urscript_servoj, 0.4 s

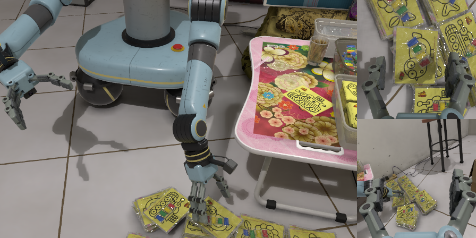R joints 30 -2 82 86 -58 99, 612 -28 392, 51 86 -7, 82 -51 -24, 104. L joints 41 2 40 -33 -39 -93, 561 344 76, 32 37 -87, 87 -47 12, 95. Torso joints 18. Camera 1100 376 832, -74 -18 -65, -23 97 0
servoj([0.5173, -0.0418, 1.4239, 1.5075, -1.0210, 1.7352]) # right
rq_move(0) # right
servoj([0.7197, 0.0294, 0.6951, -0.5803, -0.6808, -1.6280]) # left
rq_move(21) # left
set_torso([0.018])

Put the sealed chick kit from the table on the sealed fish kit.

servoj([0.5172, -0.0422, 1.4242, 1.5063, -1.0203, 1.7358]) # right
servoj([0.4814, -0.0260, 1.2085, -0.5085, -0.9288, -1.7935]) # left
rq_move(0) # left
